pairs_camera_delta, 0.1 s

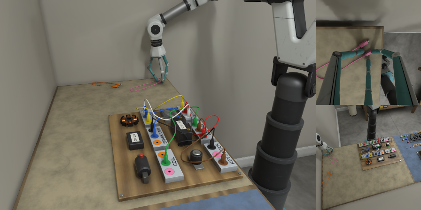R 18 -142 1342, 12 84 53, 95 6 -31, 29, tips 0 -22 200, 16 9 199, -19 11 199. Base. Camera 474, 0 -90 -44

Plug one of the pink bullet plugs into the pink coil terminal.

position x=+2 y=+3 z=+4 rotation rx=+0.0 ry=-0.1 rz=+0.1 grip=+1 thumb thumb_x=+0 thumb_y=+1 thumb_z=-1 index index_x=-1 index_y=+0 index_z=+0 middle middle_x=+0 middle_y=+0 middle_z=+0 | base forward=+0 left=+0 turn_left=+0.0
